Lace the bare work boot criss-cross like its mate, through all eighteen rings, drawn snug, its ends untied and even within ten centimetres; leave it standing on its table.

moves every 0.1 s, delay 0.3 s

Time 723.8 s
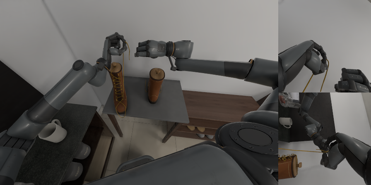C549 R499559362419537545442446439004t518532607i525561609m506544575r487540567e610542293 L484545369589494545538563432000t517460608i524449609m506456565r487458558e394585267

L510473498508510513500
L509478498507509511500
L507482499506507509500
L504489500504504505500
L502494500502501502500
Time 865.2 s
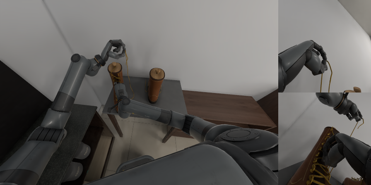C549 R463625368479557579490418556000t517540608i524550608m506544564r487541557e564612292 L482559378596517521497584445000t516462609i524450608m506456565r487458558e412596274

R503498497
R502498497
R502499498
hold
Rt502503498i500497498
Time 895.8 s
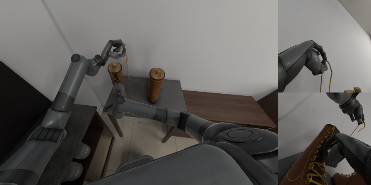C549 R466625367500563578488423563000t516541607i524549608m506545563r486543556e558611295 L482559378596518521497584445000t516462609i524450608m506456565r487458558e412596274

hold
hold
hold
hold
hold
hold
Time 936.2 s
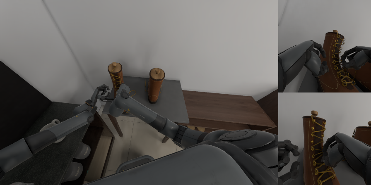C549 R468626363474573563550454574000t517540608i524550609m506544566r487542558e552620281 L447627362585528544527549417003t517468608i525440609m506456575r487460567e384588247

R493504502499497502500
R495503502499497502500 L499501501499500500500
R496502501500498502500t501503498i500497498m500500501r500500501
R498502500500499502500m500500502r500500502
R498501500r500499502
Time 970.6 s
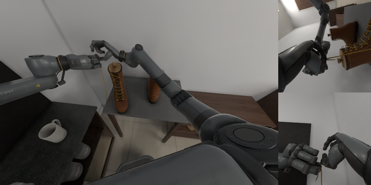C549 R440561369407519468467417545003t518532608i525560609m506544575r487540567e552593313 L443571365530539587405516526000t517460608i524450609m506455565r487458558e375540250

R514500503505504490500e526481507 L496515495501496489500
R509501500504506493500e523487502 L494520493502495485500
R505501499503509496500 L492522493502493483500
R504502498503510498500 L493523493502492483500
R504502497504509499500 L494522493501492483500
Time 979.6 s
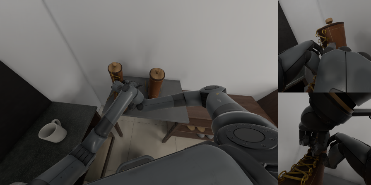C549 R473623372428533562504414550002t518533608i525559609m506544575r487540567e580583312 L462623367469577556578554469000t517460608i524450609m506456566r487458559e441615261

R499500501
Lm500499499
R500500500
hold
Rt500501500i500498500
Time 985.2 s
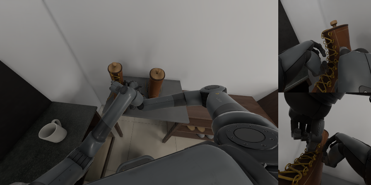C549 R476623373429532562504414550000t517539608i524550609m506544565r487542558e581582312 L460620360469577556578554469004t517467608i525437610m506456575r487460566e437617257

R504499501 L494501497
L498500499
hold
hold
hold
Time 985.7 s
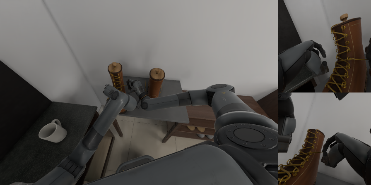C549 R482622373429532562504413550000t517539608i524550609m506544565r487542558e586579311 L452621355469577556578554469003t517468608i525440609m506456575r487460566e431619251

hold
hold
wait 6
R501498498 L501498500503501499500
R502496495 L502495500506501498500
R504493490 L504490500510503498500
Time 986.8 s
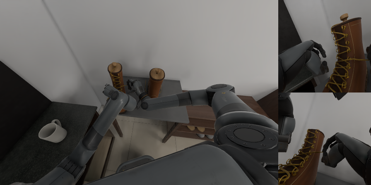C549 R482622373429532562504413550000t517539608i524550609m506544565r487542558e586579310 L452621355469577556578554469003t517468608i525440609m506456575r487460566e431619250

R507489486501500500500 L505487501513504497500
R509483482503499499500 L506486501515505495500
R510477478505498498500 L506485501516506495500
R511471476508497497500e519478494 L506484502517507494500
R511467477511497495500 L506485502516507494500
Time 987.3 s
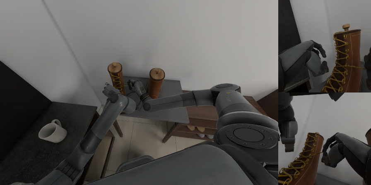C549 R484618368429532562504413549000t517539608i524550609m506544565r487542558e589577309 L454616356475568569579555474003t517468608i525440609m506456575r487460566e430620248

R509463480513496494500 L506485502515507494500
R508462484515495494500 L506485502514508494500e488498496
R507463489516494493500 L506485502514508493500
R504465493516494493500 L505485503513509493500
R502466497517495493500 L506485503512510493500
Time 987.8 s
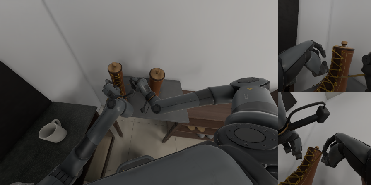C549 R489600356428527564493406532000t517539608i524550609m506544565r487542558e600566305 L458607358493546588583552480003t517468608i525440609m506456575r487460566e425620244

R501468500517495493500 L505485503512510492500
R500470503517494493500 L505485503511510492500
R500472506517494493500 L505485503511510492500
R499473509516495493500 L506484503510511492500
R498474510516495492500e500486499 L506485504509512492500
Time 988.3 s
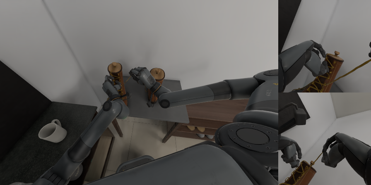C549 R491581354425518563477403501000t517539608i524550609m506544565r487542558e606553300 L462597359514524596586545476003t517468608i525440609m506456575r487460566e419619242

R497476511516495492500e497488502 L505485504508512492500
R495477512516495493500 L505484504508512492500
R495478515516495493500 L506484504507512492500
R495479516516495492500 L506485504506513492500
R494480518517495493500 L505484504505513492500
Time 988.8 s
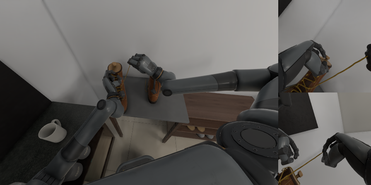C549 R489566359421511560464412469000t517539608i524550609m506544565r487542558e607546299 L466588361537503593586537465003t517468608i525440609m506456575r487460566e415617242

R493480519517495493500 L505484504504513492500
R493481519516495493500 L505485505504513492500
R494483518514495493500 L505486504503512492500
R496487514511496495500 L504489503502510494500
R497490509508498496500 L503492502501507496500
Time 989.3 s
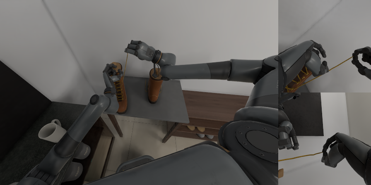C549 R486554368416505554457432440000t517539608i524550609m506544565r487542558e603543303 L470579363557487581581528448003t517468608i525440609m506456575r487460566e410614244

R498495505504499498500 L502496500
L501498500
hold
R501499500 L500500500
hold
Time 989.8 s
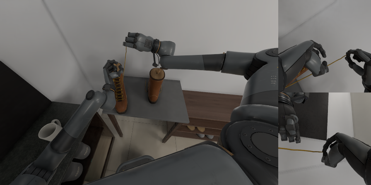C549 R484549374414504550456446428000t517539608i524550609m506544565r487542558e598542308 L472574364566480573575523438003t517468608i525440609m506456575r487460566e408612246

hold
hold
hold
L500500501501501500500
L503499504
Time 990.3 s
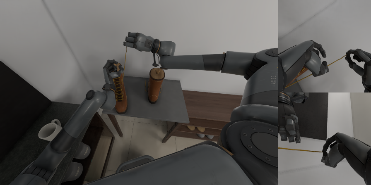C549 R484549374414504550456446428000t517539608i524550609m506544565r487542558e598542308 L472574364566480573575523438003t517468608i525440609m506456575r487460566e408612247

L507498508
L511497512
R500500500501500500500 L514497516
L513497515
L511497512
L507497508
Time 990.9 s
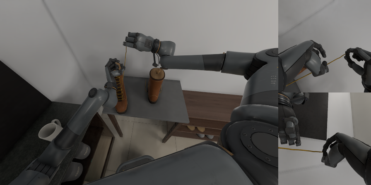C549 R484549374414504550456446428000t517539608i524550609m506544565r487542558e598542308 L475573368566479572575523438003t517468608i525440609m506456575r487460566e410612250

L504498504
hold
hold
L500500500
hold
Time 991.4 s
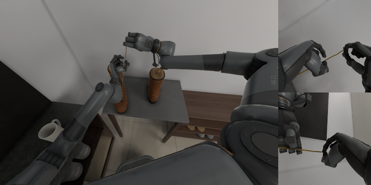C549 R484549374414503550456446428000t517539608i524550609m506544565r487542558e598542308 L480572374566479572575524438003t517468608i525440609m506456575r487460566e414611257

hold
Lt500498500i500502500
Lt500496500i500505500
hold
Lt500496500i500505500
Lt500497500i500505500
Lt500497500i500505500
Lt500496500i500505500
Lt500495500i500505499
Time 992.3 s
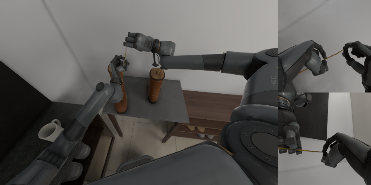C549 R484549374414503550456446428000t517539608i524550609m506544565r487542558e598542308 L480572374566480572575523438000t517464608i525445609m506456575r487460566e415611257

Lt500495499i500505498
Lt500499499i500502499
Lt501496497i500504497m500500499r500500499
Lt501495496i500505496m500500497r500500497
Lt501494497
Lm500500497r500500497
Lm500500497r500500497
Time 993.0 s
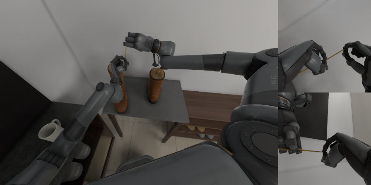C549 R484549374414503550456446428000t517539608i524550609m506544565r487542558e598542308 L480572374566480572575523438000t517461608i524449609m506456574r487459566e415611257

L500499500m500500497
L500498500m500500497r500500497
L500497500m500500497
Lm500500497r500499498
L500498499m500500497r500499498
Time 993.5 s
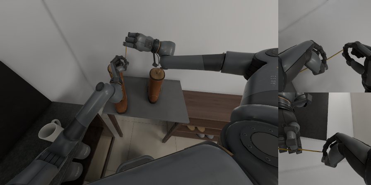C549 R484549374414503550456446428000t517539608i524550609m506544565r487542558e598542308 L480572374566480572575523438000t517460608i524450609m506456569r487459561e414611257

hold
Lr500499499
hold
hold
R503501498499500499500 L500499500
R507502495499500498500 L500498500
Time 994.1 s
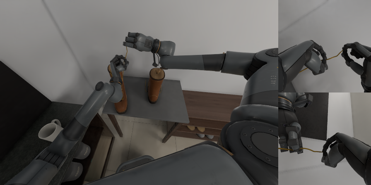C549 R484549374414503550456446428000t517539608i524550609m506544565r487542558e598542308 L480571374566480572575523438000t517460608i524450609m506456565r487458558e414610257

R513504492498500497500t501502498i500499498m500500502r500499502 L500497500
R517505491498500497500t500497499i500506499m500500506r500499505 L500496500
R515504492498500497500t500493500i501510500m500500509r500498507 L500496499
R510503494t501492500i501510500m500499507r500499507 L500496499
R505502496i501507500m500500505 L499497500
R504501498500499499500t500498500i500502500r500500502 L499498501
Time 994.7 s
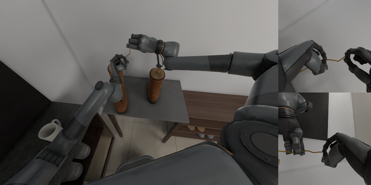C549 R489551371414508550454446429000t517539607i524551608m506544567r487541560e602540304 L480570374566479572575523438000t517460608i524450609m506456565r487458558e414610258

R509500495
R514500492499500499500 L500497500501501501500
R516502490497500498500 L500488499503503503500
R514504491495500496500 L500478499504505506500
R509508494493500493500 L499467501506507509500
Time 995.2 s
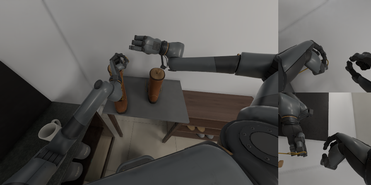C550 R494552368414510549453446430004t517532608i525561609m506544575r487540567e605538300 L480568374566480572575523438000t517460608i524450609m506456565r487458558e413609258

R504511497492500491500 L498459502508509511500
R501511498492500490500 L499455501508510513500
R500510498493500490500 L501453499508510513500e469448517
R500506499495500493500 L505452497509510513500e472440517
R501503499497500496500 L508453496509511514500e476435515
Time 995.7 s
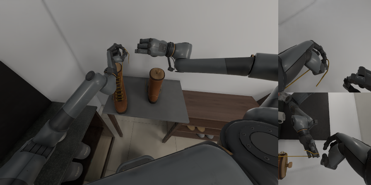C549 R500555364416524548448444436004t517532608i525561609m506544575r487540567e608536294 L481555374576482563564539434000t517460608i524450609m506456565r487458558e404599265

R501502499499499498500 L510454496509511514500e481434511
L510455496509510513500e489440508
L511454495509510513500e495448506
Re499497500 L511454495508510514500
R500499500 L511454495508510514500
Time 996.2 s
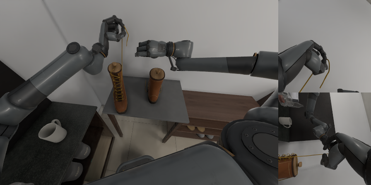C549 R500559363419537545442445440004t517532608i525561609m506544575r487540567e608534294 L484529372590494544538563432000t517460608i524450609m506456565r487458558e390567273

L511455495509509513500
L510462495508508511500
L508470497506507508500
L505482498503504505500
L502491499
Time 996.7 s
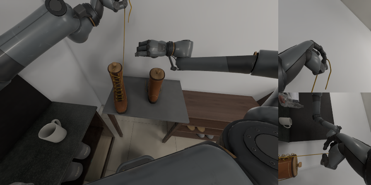C549 R500559363419537545442445440004t517532608i525561609m506544575r487540567e608534294 L491505368596511527507580440000t517460608i524450609m506456565r487458558e392546278

L500496499501500500500
hold
L500501500500500500500
hold
hold
